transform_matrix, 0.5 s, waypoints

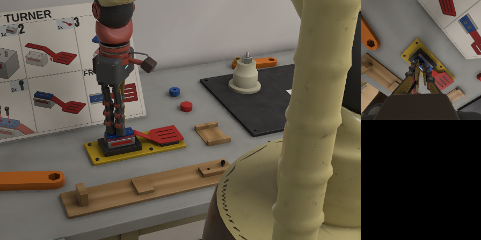R 660 -132 892, -1 0 -100, 44 -90 0, 8. Camera -262 595 1594, 61 -61 -51, -70 -72 3
matrix: 0.897 0.441 -0.008 0.660 0.441 -0.897 0.000 -0.132 -0.007 -0.004 -1.000 0.892; gripper: 0.008

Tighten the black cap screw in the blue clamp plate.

matrix: 0.744 -0.669 -0.005 0.662 -0.669 -0.744 0.003 -0.124 -0.006 0.001 -1.000 0.891; gripper: 0.000
